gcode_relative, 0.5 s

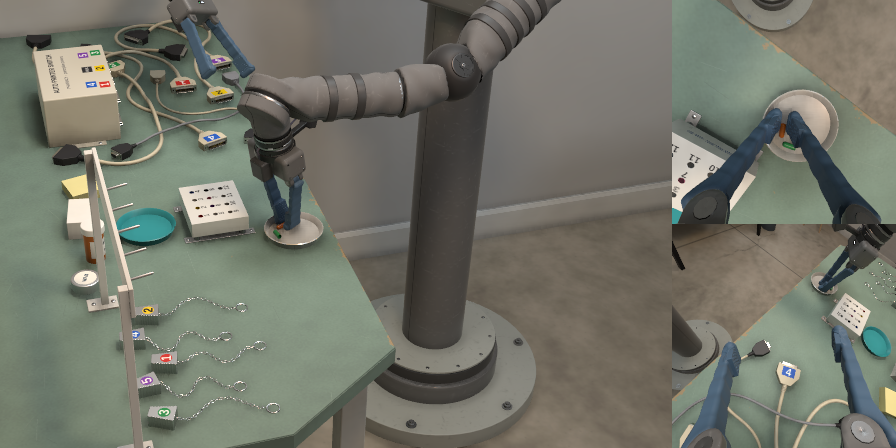R 453 -241 147, 14 77 -62, 92 13 38, 124. L 621 51 19, -17 3 -99, 16 99 0, 7. Camera 1866 1102 1128, -66 -50 -57, -62 79 3

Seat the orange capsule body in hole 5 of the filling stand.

T2 G91 G1 X0.9 Y2.0 Z31.8 A-1.6 B-5.5 C-9.6 S8.0
